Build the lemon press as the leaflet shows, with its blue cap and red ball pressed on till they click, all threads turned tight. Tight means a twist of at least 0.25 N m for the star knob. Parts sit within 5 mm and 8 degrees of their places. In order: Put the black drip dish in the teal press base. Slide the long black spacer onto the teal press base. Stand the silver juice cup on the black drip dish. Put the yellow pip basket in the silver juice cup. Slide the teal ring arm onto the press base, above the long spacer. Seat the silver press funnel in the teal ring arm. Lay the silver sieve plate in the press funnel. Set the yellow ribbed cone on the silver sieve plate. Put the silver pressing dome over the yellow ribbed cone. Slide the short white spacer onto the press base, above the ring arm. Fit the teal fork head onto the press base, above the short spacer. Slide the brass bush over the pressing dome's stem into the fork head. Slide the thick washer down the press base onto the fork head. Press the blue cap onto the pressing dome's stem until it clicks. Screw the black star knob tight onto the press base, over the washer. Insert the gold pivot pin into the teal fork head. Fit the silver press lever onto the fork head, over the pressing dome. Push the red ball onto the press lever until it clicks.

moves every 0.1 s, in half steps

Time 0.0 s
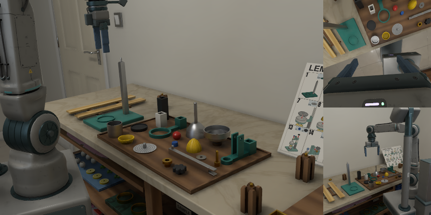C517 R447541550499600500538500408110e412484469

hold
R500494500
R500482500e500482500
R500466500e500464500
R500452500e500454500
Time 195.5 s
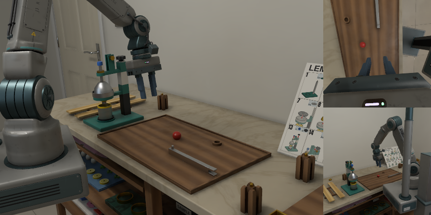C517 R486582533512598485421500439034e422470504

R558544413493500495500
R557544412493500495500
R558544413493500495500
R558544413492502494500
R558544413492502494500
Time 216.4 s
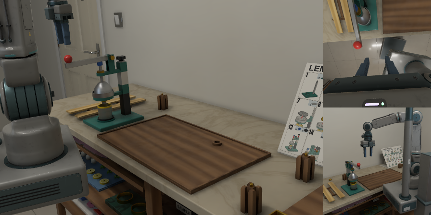C517 R414534553500600503562503422044e415461464

R511488444e530506445
R504494471
hold
R500500500
hold
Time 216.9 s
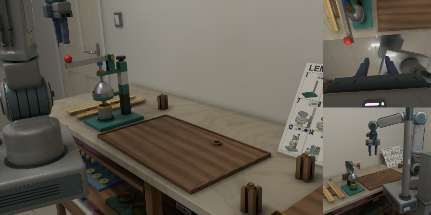C517 R415532546500600503562502422044e419462457

hold
hold
hold
hold
hold
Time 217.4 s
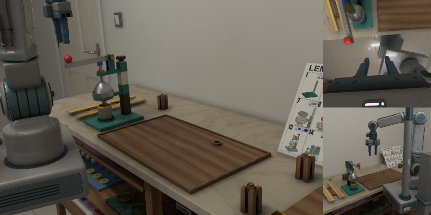C517 R415532546500600503562502422044e419462457

hold
hold
hold
hold
hold
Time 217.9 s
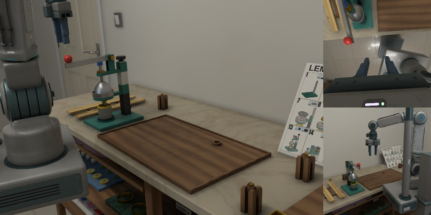C517 R415532546500600503562502422044e419462457

done
